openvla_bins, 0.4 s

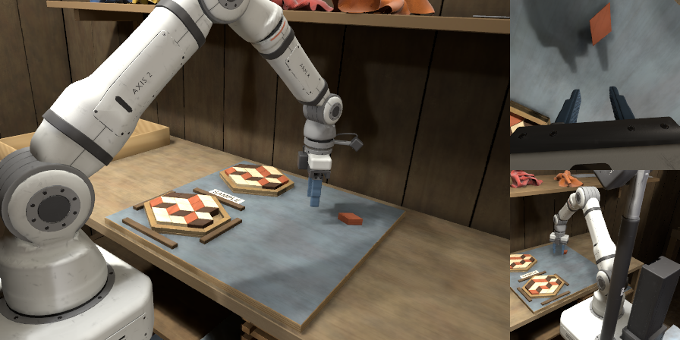R 144 66 974, -4 92 38, 0 38 -92, 44. Base. Camera 495, 4 -93 -37

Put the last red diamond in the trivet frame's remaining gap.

185 138 122 128 122 127 102 128 128 128
